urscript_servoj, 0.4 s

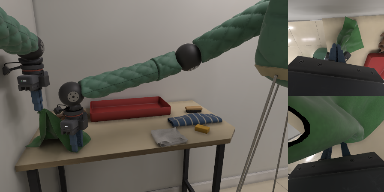R joints 57 -19 -91 54 58 -80 40, 642 444 16, 0 0 -100, 59 -81 0, 27. L joints 65 71 -83 100 78 -75 77, 706 545 181, 0 0 -100, 74 -68 0, 2. Torso joints 865. Base. Camera -55 697 417, 73 -62 -28, -65 -76 0
servoj([0.9862, -0.3363, -1.5877, 0.9366, 1.0103, -1.3916, 0.6952]) # right
rq_move(192) # right
servoj([1.1400, 1.2474, -1.4481, 1.7526, 1.3692, -1.3114, 1.3510]) # left
rq_move(251) # left
set_torso([0.865])
set_base([0.000, 0.000, 0.0000])

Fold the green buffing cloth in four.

servoj([1.0071, -0.3406, -1.6311, 0.9256, 1.0554, -1.3620, 0.7019]) # right
servoj([1.1402, 1.2475, -1.4480, 1.7518, 1.3701, -1.3116, 1.3488]) # left
rq_move(255) # left
set_base([0.000, 0.000, -0.0002])
